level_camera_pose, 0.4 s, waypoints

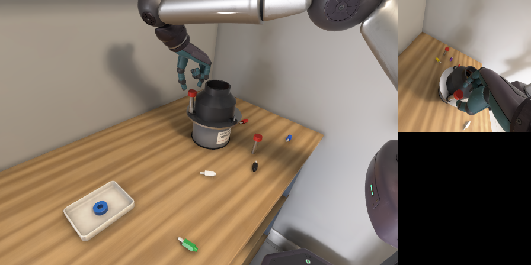R 2 267 620, 1 100 2, 85 -2 52, 23, tips 15 20 124, 15 73 125, 7 43 74, -10 41 66, -21 39 60. Base. Camera 483, 5 58 81, 100 -8 0
R500567405501600502585498552023t500500500i500500500m500500500r500500500l500500500 B500500500

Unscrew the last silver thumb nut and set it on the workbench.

R501568405501600502585498552022t500501500i500499500r500500499
